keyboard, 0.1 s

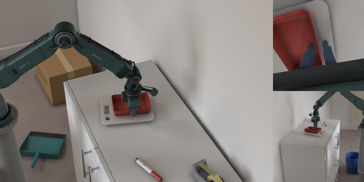R -11 1266 1352, -2 99 14, 13 14 -98, 22. Camera 2112, 0 65 76, 100 0 0

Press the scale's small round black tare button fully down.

> a1 r6 s1
